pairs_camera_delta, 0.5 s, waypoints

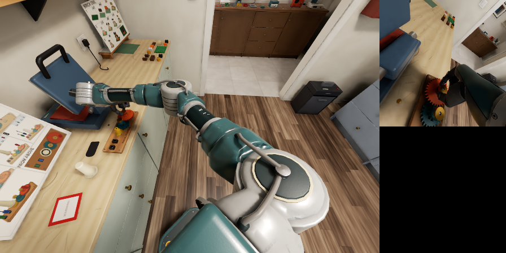R -349 -79 691, -1 60 80, 25 -77 58, 6, tips 12 32 123, 18 61 124, 6 45 63, -10 43 56, -22 42 51. Base. Camera 572, 0 -60 -80

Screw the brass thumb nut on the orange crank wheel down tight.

position x=+6 y=-2 z=-3 rotation rx=-0.2 ry=+0.6 rz=+0.0 grip=+4 thumb thumb_x=+0 thumb_y=-4 thumb_z=+0 index index_x=+0 index_y=+3 index_z=+0 ring ring_x=+0 ring_y=+0 ring_z=+0 little little_x=+1 little_y=-1 little_z=+1 | base forward=+0 left=+0 turn_left=-0.1
